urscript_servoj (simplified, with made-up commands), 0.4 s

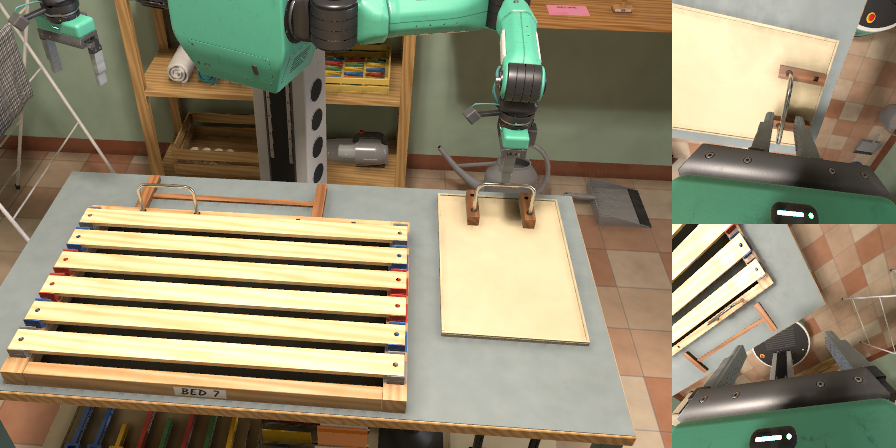R joints 114 36 -89 110 -67 97 -104, 486 -119 321, 0 0 -100, 0 -100 0, 110. L joints 90 130 -88 112 -89 92 -86, 177 704 144, 0 0 -100, -93 -38 0, 28. Torso joints 600. Base. Camera 1377 936 1012, -67 -35 -65, -46 89 0
right: servoj([1.9901, 0.6347, -1.5587, 1.9240, -1.1615, 1.6942, -1.8232])
right: rq_move(0)
left: servoj([1.5674, 2.2658, -1.5336, 1.9515, -1.5523, 1.6012, -1.4950])
left: rq_move(191)
set_torso([0.600])
set_base([0.000, 0.000, 0.0000])

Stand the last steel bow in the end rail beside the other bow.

right: servoj([1.9906, 0.6353, -1.5581, 1.9234, -1.1600, 1.6958, -1.8240])
left: servoj([1.5612, 2.2702, -1.5376, 1.9301, -1.5584, 1.5925, -1.5211])
